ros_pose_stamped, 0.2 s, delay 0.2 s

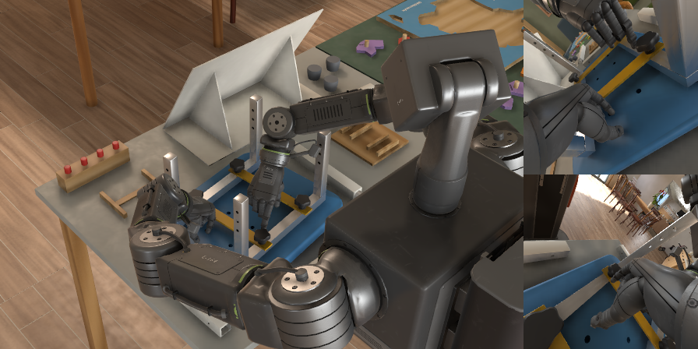R 502 -129 80, 0 1 -100, -46 89 1, 46, tips 12 -2 104, 10 75 106, 5 37 62, -8 34 55, -18 33 50. L 586 -7 42, 0 0 -100, -17 99 0, 13, tips 13 -21 105, 13 -57 106, 5 -36 62, -8 -34 55, -18 -33 50. Base. Camera -323 669 1203, 55 -51 -66, -68 -74 1
right_pose: {position: {x: 0.5023, y: -0.1288, z: 0.0795}, orientation: {x: 0.234, y: -0.972, z: -0.003, w: 0.000}}
right_gripper: {position: 0.0456}
right_thumb: {thumb_x: 0.0123, thumb_y: -0.0021, thumb_z: 0.1044}
right_index: {index_x: 0.0105, index_y: 0.0754, index_z: 0.1062}
right_middle: {middle_x: 0.0051, middle_y: 0.0368, middle_z: 0.0622}
right_ring: {ring_x: -0.0079, ring_y: 0.0335, ring_z: 0.0551}
right_little: {little_x: -0.0180, little_y: 0.0330, little_z: 0.0499}
left_pose: {position: {x: 0.5857, y: -0.0073, z: 0.0424}, orientation: {x: 0.083, y: -0.997, z: 0.001, w: 0.001}}
left_gripper: {position: 0.0129}
left_thumb: {thumb_x: 0.0127, thumb_y: -0.0211, thumb_z: 0.1049}
left_index: {index_x: 0.0126, index_y: -0.0567, index_z: 0.1056}
left_middle: {middle_x: 0.0054, middle_y: -0.0364, middle_z: 0.0623}
left_ring: {ring_x: -0.0080, ring_y: -0.0337, ring_z: 0.0550}
left_little: {little_x: -0.0182, little_y: -0.0333, little_z: 0.0497}
base: {forward: 0.0000, left: 0.0000, turn_left: 0.000}

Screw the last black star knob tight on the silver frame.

right_pose: {position: {x: 0.4699, y: -0.1154, z: 0.0852}, orientation: {x: 0.239, y: -0.971, z: -0.002, w: 0.000}}
right_gripper: {position: 0.0475}
right_thumb: {thumb_x: 0.0124, thumb_y: -0.0022, thumb_z: 0.1044}
right_index: {index_x: 0.0126, index_y: 0.0795, index_z: 0.1056}
right_middle: {middle_x: 0.0056, middle_y: 0.0369, middle_z: 0.0618}
right_ring: {ring_x: -0.0080, ring_y: 0.0338, ring_z: 0.0546}
right_little: {little_x: -0.0177, little_y: 0.0329, little_z: 0.0494}
left_pose: {position: {x: 0.5843, y: -0.0064, z: 0.0336}, orientation: {x: 0.083, y: -0.997, z: -0.001, w: 0.001}}
left_gripper: {position: 0.0000}
left_thumb: {thumb_x: 0.0138, thumb_y: -0.0264, thumb_z: 0.1041}
left_index: {index_x: 0.0126, index_y: -0.0535, index_z: 0.1056}
left_middle: {middle_x: 0.0053, middle_y: -0.0365, middle_z: 0.0620}
left_ring: {ring_x: -0.0080, ring_y: -0.0337, ring_z: 0.0551}
left_little: {little_x: -0.0182, little_y: -0.0333, little_z: 0.0493}
base: {forward: -0.0002, left: 0.0001, turn_left: 0.000}
